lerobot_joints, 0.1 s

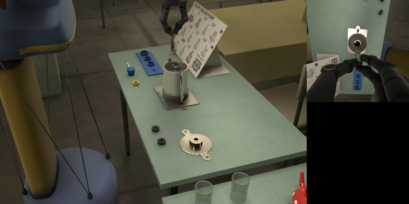R joints 115 34 -113 126 -71 14 -9, 602 -125 317, -4 0 -100, -99 -14 4, 0, tips 0 -11 176, 15 15 178, -15 4 176. Torso joints 783. Base. Camera 335 -1520 876, 10 83 -55, 99 -14 -3
{"j1.pos": 115.4, "j2.pos": 34.2, "j3.pos": -113.3, "j4.pos": 125.5, "j5.pos": -71.3, "j6.pos": 13.9, "j7.pos": -8.8, "grip.pos": 0, "thumb_x.pos": 0.0, "thumb_y.pos": -10.8, "thumb_z.pos": 175.8, "index_x.pos": 15.2, "index_y.pos": 15.2, "index_z.pos": 178.5, "middle_x.pos": -15.2, "middle_y.pos": 4.1, "middle_z.pos": 175.5, "t1.pos": 783.5, "forward.pos": 0.0, "left.pos": 0.0, "turn_left.pos": 0.0}

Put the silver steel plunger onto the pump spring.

{"j1.pos": 115.7, "j2.pos": 36.0, "j3.pos": -115.2, "j4.pos": 125.3, "j5.pos": -71.3, "j6.pos": 13.2, "j7.pos": -11.3, "grip.pos": 0, "thumb_x.pos": 0.0, "thumb_y.pos": -3.5, "thumb_z.pos": 172.7, "index_x.pos": 15.2, "index_y.pos": 4.4, "index_z.pos": 174.4, "middle_x.pos": -15.2, "middle_y.pos": 4.0, "middle_z.pos": 175.5, "t1.pos": 783.9, "forward.pos": 0.0, "left.pos": 0.2, "turn_left.pos": 0.0}
